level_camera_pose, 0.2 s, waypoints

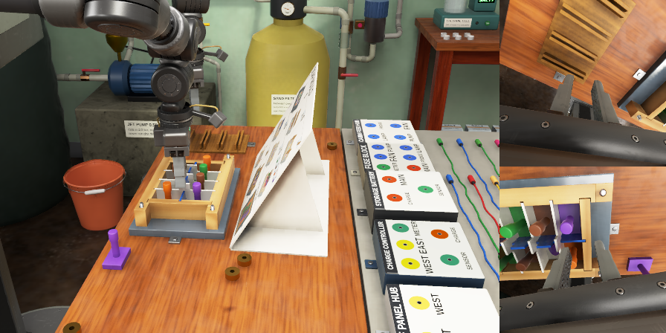R -150 511 958, 0 100 0, 8 0 -100, 34. L -156 503 1340, 0 100 0, 19 0 -98, 27. Base. Camera 624, -1 45 89, 100 2 0
R463628490500600500508500400034 L461626585500600500519500402027 B500500500

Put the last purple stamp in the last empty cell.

R451627481
